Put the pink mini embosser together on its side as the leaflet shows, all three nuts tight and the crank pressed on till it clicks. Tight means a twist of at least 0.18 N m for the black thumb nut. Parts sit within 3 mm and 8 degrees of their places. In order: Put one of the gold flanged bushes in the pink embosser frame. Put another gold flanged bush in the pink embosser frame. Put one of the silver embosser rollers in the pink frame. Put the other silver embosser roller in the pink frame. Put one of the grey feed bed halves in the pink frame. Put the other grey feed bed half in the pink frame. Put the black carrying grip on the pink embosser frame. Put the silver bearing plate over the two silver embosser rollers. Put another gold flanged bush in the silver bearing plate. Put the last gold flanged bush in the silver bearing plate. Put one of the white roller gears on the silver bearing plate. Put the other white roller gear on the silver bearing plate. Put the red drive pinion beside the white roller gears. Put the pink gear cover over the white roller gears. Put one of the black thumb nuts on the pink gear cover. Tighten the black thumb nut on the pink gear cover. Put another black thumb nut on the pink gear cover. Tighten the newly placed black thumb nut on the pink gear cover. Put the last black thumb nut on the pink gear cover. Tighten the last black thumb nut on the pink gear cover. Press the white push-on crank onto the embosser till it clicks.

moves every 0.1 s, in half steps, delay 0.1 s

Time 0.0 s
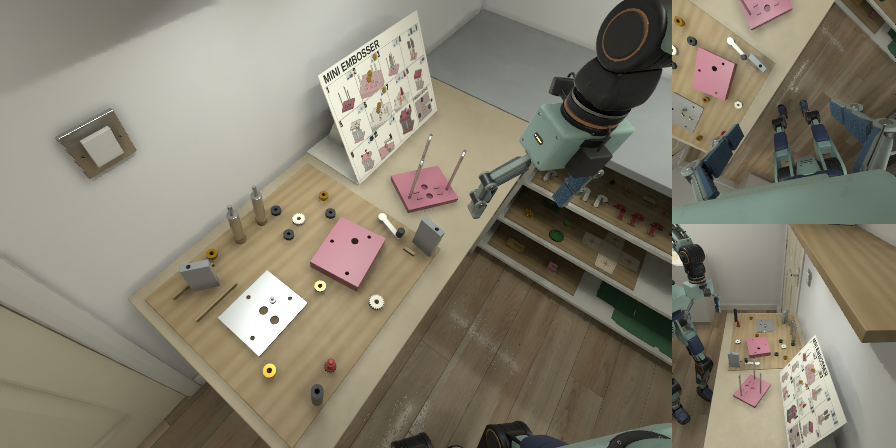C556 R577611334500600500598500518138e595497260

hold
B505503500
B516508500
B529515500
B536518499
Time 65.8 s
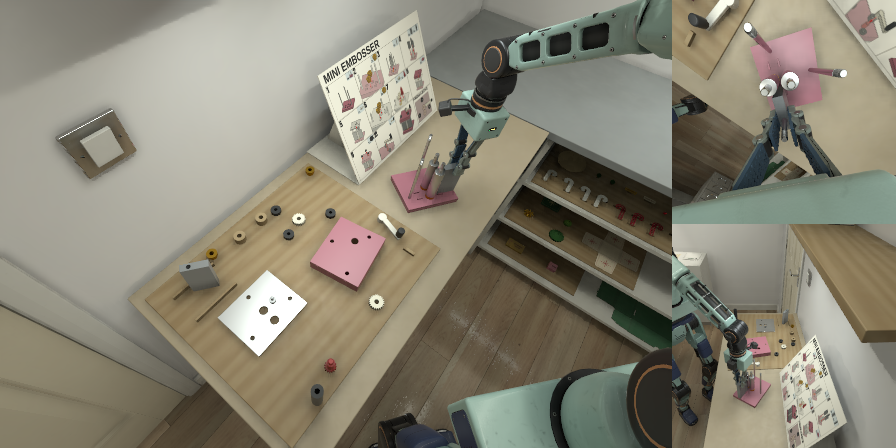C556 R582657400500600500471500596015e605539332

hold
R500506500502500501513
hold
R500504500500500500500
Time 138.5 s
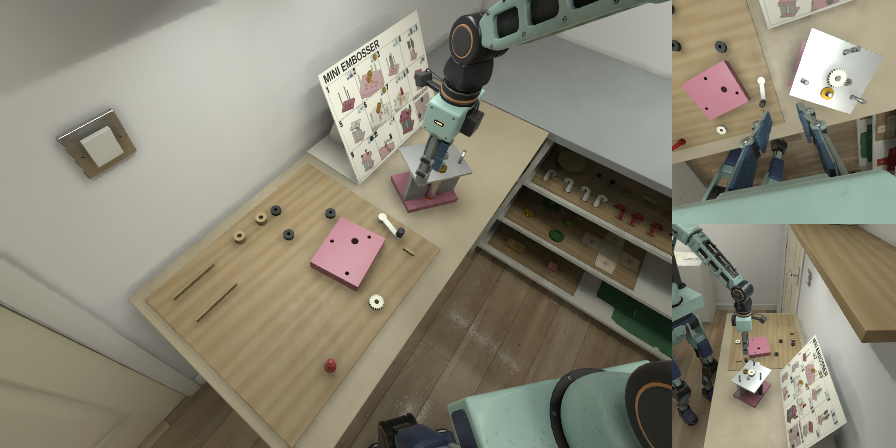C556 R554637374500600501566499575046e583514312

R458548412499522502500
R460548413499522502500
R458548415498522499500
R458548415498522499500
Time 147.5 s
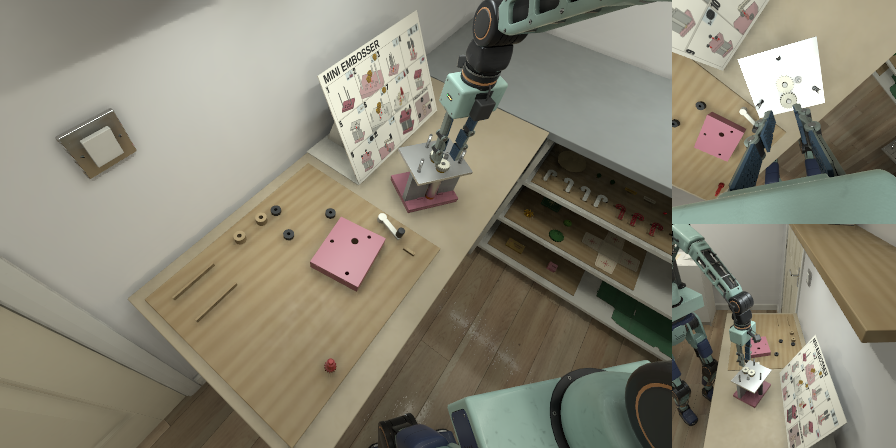C556 R567637389500600500595500531034e582519318

R443518409e483470460
R443522409500498500500
R444524407499498502500
R441524405
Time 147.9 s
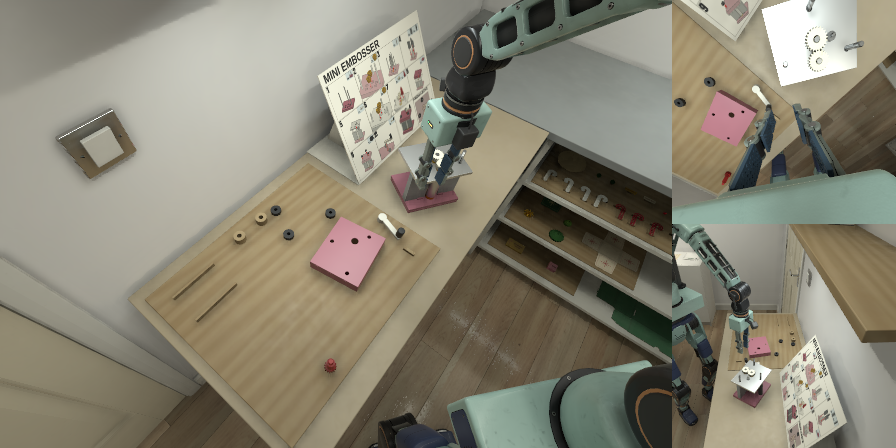C556 R555639370501600501595499532034e578512308

R441524408
R444524407498498499500
R444524407
R443524409
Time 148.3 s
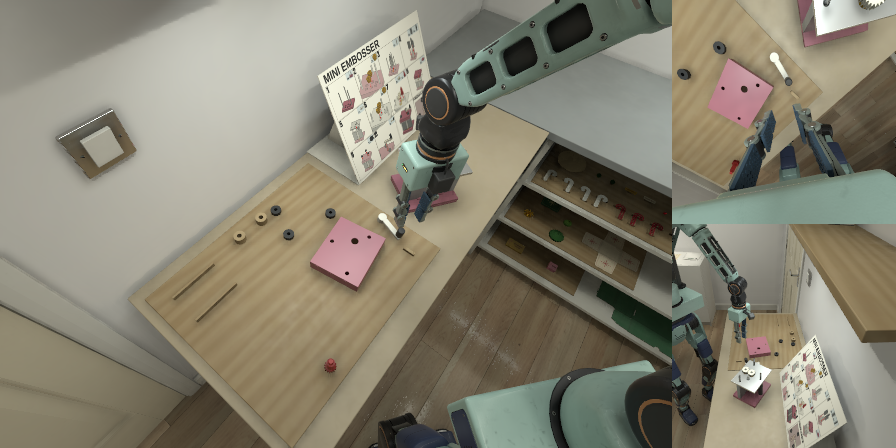C556 R543645350500600500594500533034e572509301

R443522409499498502500
R444524407
R444524407
R441524408
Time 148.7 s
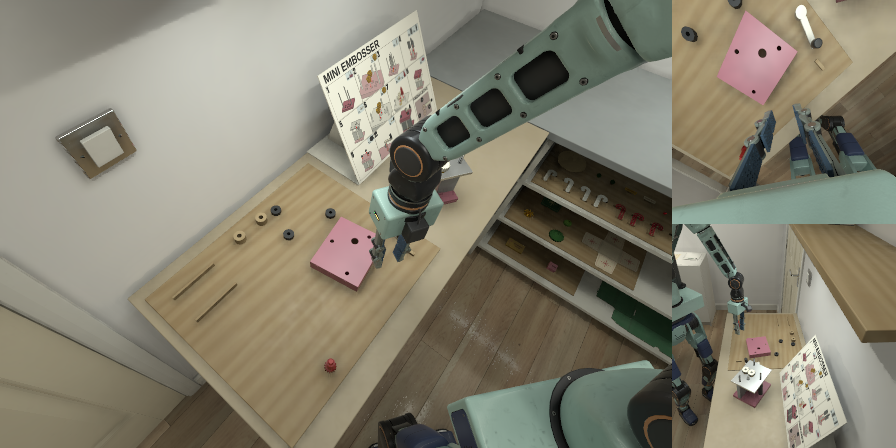C556 R530650329500600500594500534034e564507295

R442524406500498500500
R442524406
R442524406
R443524412497498501500
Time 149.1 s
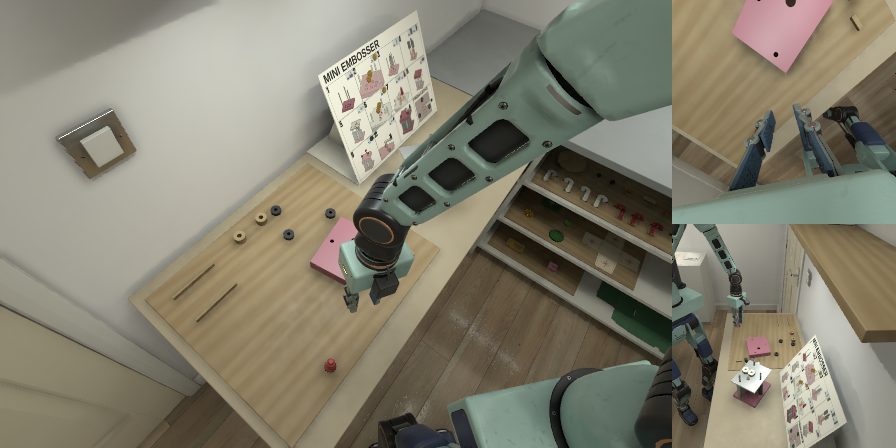C556 R518655309500600501594499535034e553508287

R449524418
R456522430
R468516450
R481510471
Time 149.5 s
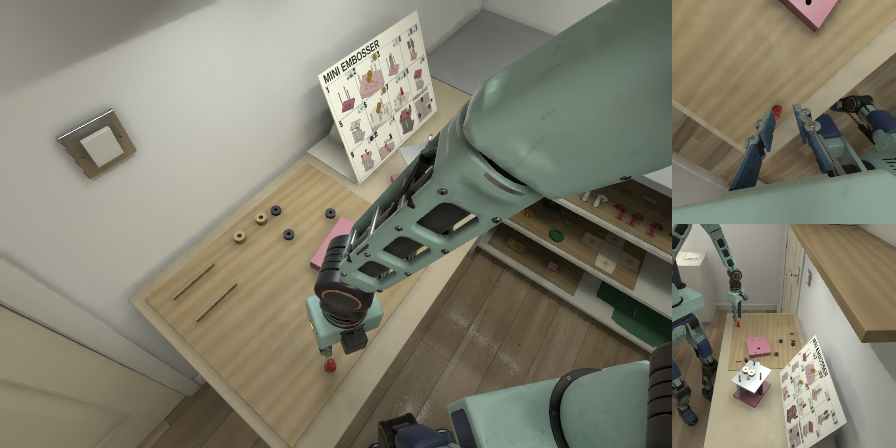C556 R507661291501600500594499535034e542511280

R492506487
R498502496
hold
hold
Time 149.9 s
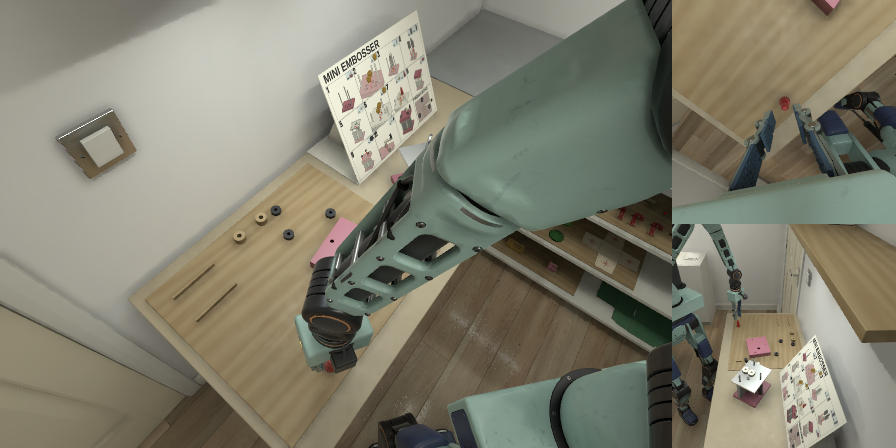C556 R504662286500600500594500535034e539513278

hold
R502516501502498501500
R503534502
R503546502
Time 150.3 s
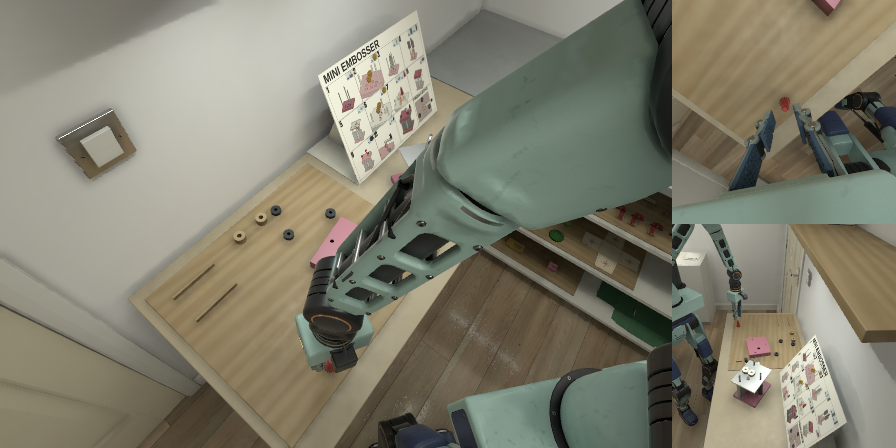C556 R504663287500600500593500536034e539513278

R501548503
R500540500
R500526500
R500510500
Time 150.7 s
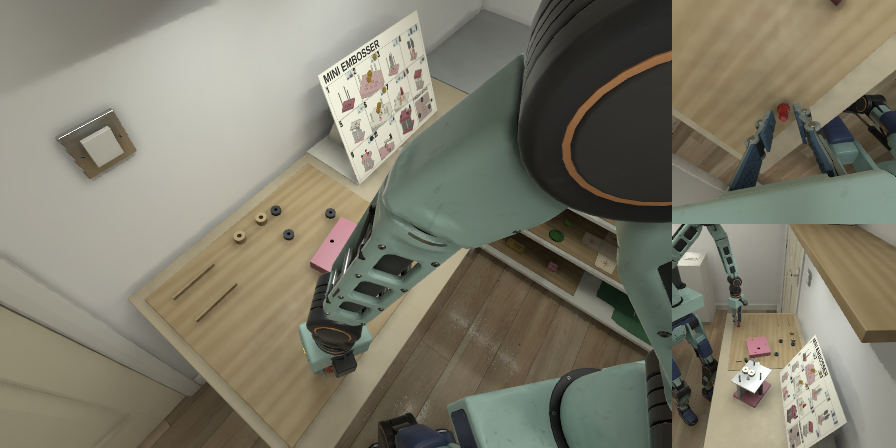C556 R505673287500600500593500536034e531520280

hold
hold
R500500500499500502466
hold
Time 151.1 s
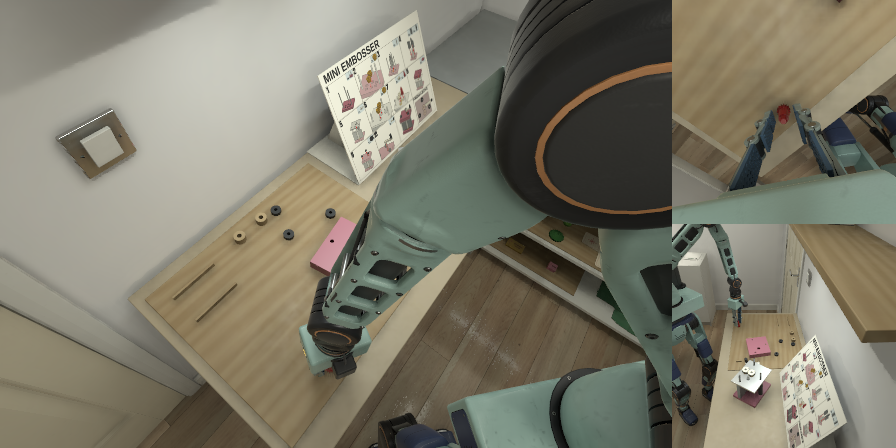C556 R505674287500600500593500536034e530521280

hold
hold
hold
hold
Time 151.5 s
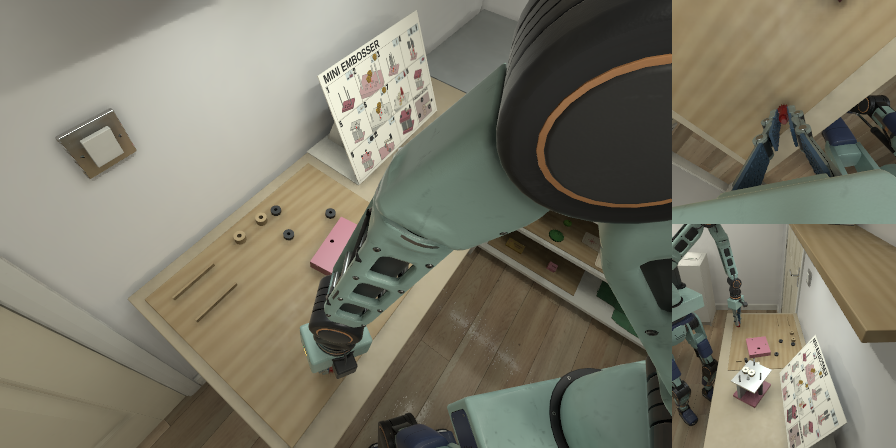C556 R505674287499600500593501536015e530521281

hold
hold
R503474507
R509448516
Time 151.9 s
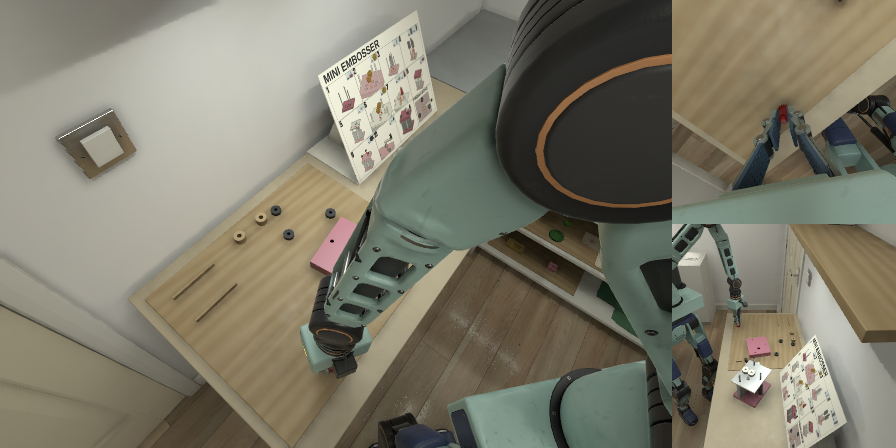C556 R505674287499600500593501536014e530521281

R525440538
R538452562
R548462580
R555468590
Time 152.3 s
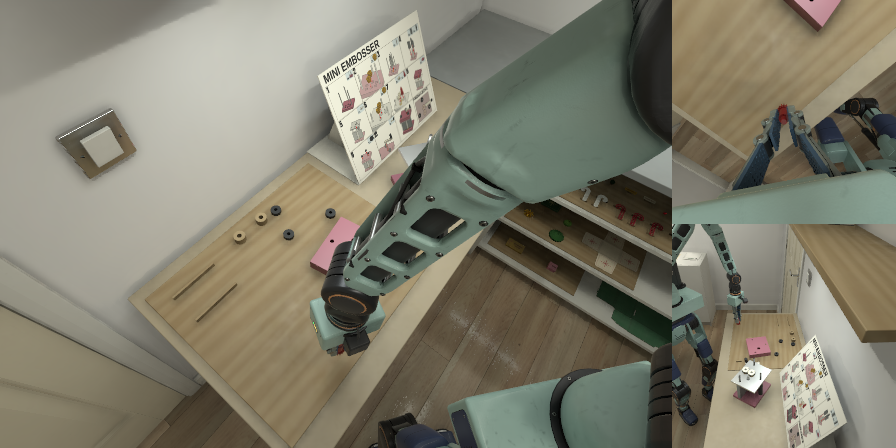C556 R509663295499600500593501536014e542513284

R559470592501498498500
R555472590
R556472593
R556472593
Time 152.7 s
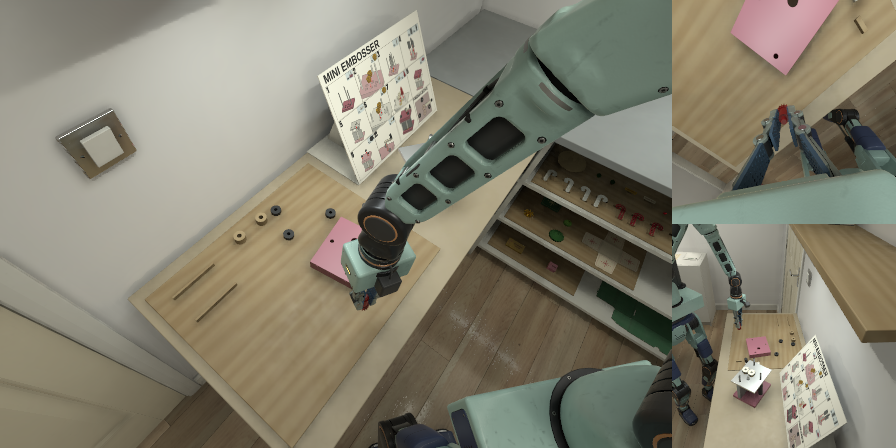C556 R522656315499600500593501537014e556509292

R556472593
R554472592501498498500
R557472591
R557472591
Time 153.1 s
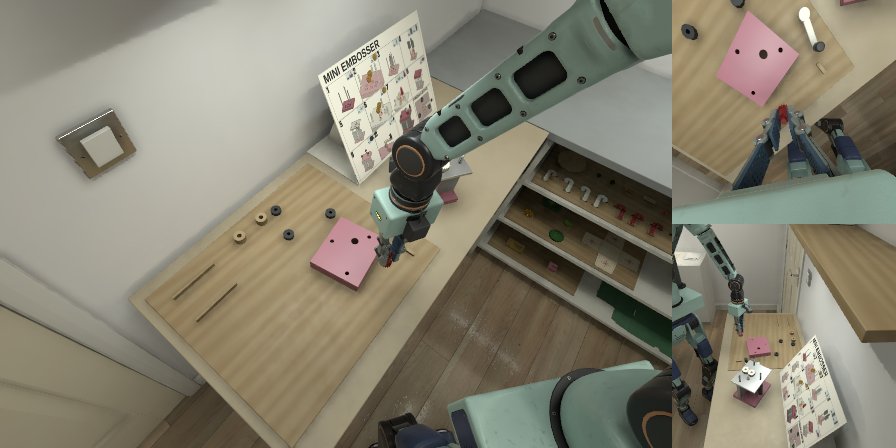C556 R534650335499600500593501538014e567508298

R556472593
R556472593
R556472593500498500500
R558472594
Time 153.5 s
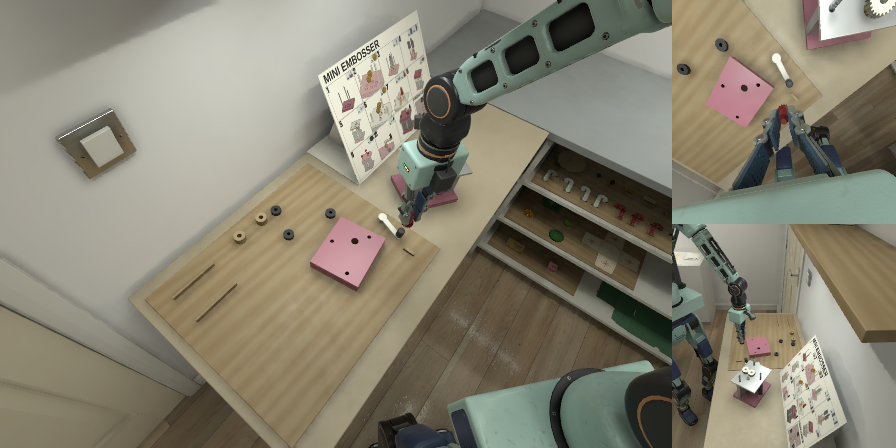C556 R546644356500600500592500538014e575510304

R557472591
R556472593
R556474593
R556474593
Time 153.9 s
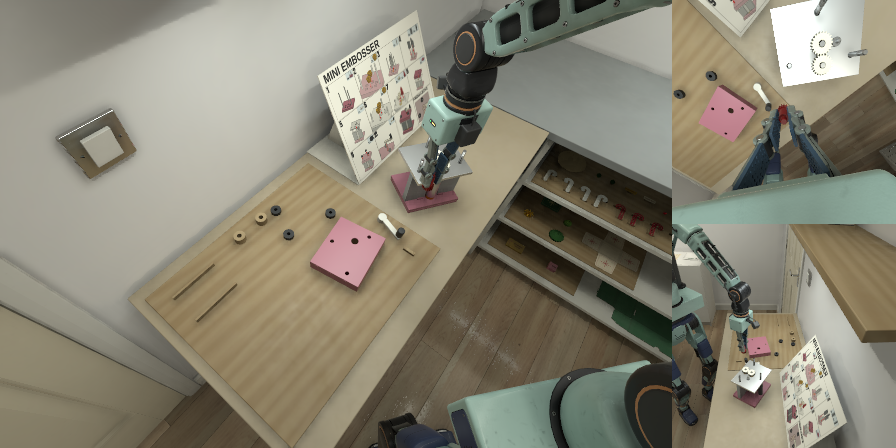C556 R558637376499600499592501539014e582514311

R555476590503498499500
R554484584
R543504569
R530524552
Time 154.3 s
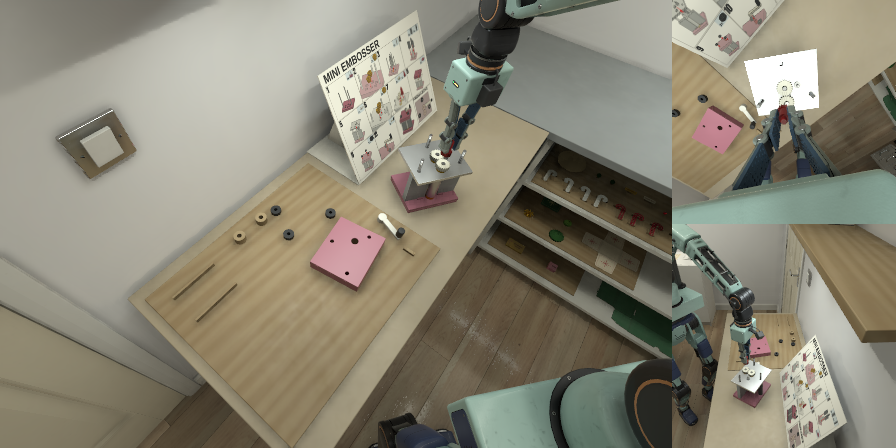C556 R570632396500600500592501540014e587522320

R517530528
R506524509
R500514500
R500508500
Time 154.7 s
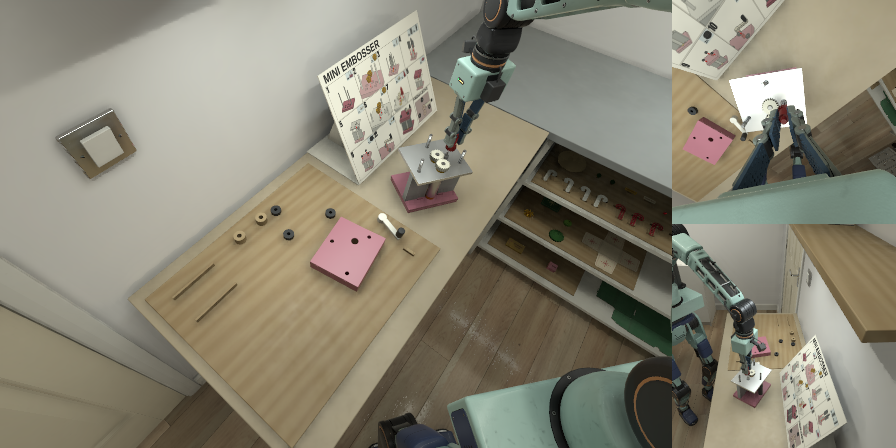C556 R574637403500600500592500540014e588528326

R500504500
hold
hold
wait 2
R499506502
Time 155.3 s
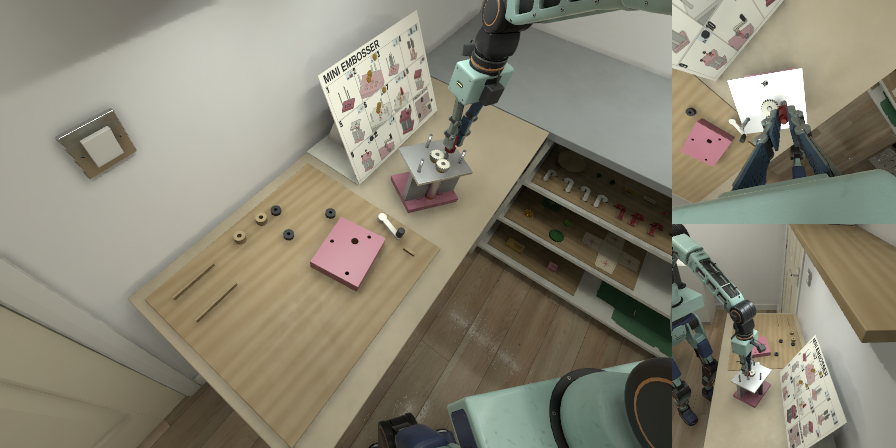C556 R574638403500600500592500540014e588529326

R498514503
R498516503
R498510503
R499508502
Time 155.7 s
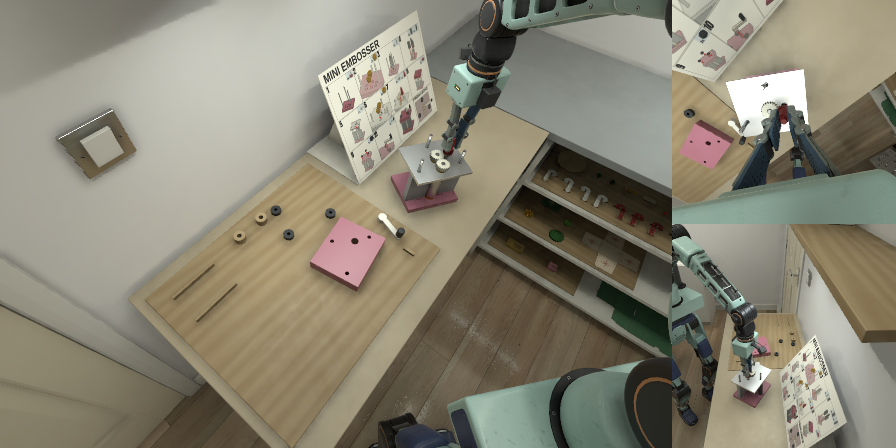C556 R574641404500600500592500540014e588530327

hold
R500506500
hold
hold
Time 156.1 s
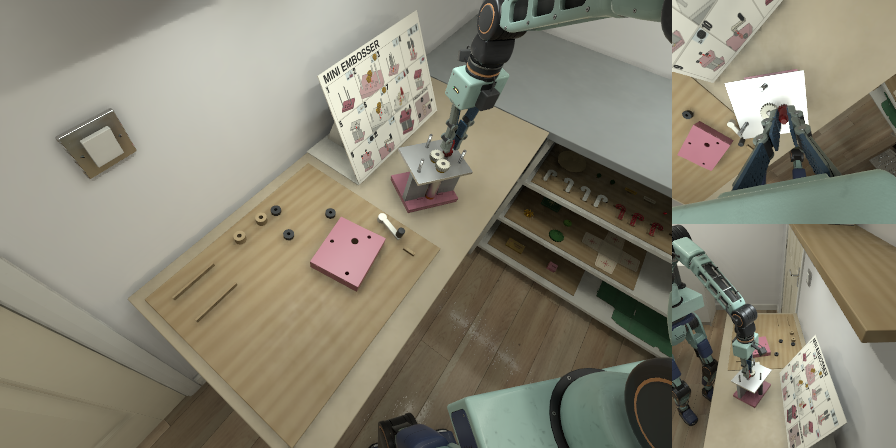C556 R574642404500600500592500540014e588531328

hold
R503502499
R506504502
R506506502
hold
R500506500
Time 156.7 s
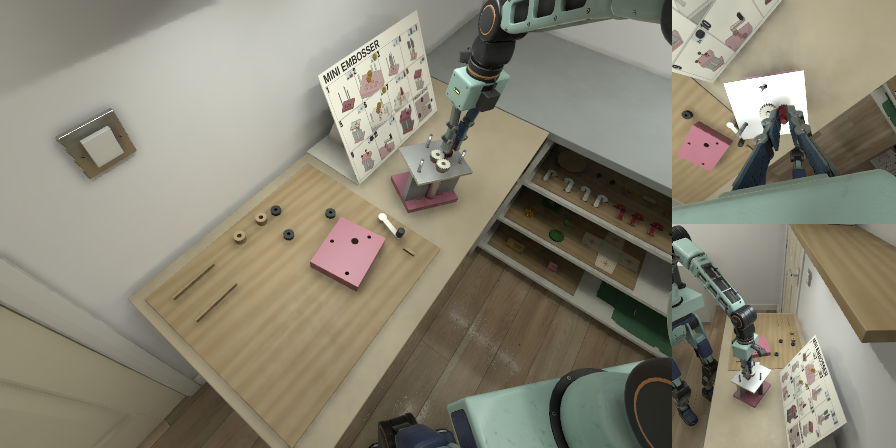C556 R574643404499600500592501540014e588531328

R498506499
hold
hold
R500502500500500500511
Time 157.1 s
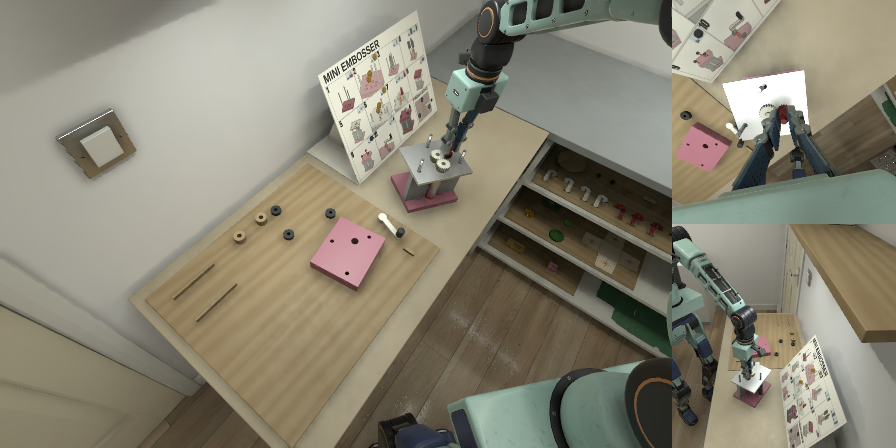C556 R574644404500600500592500540014e588531328

hold
hold
hold
hold
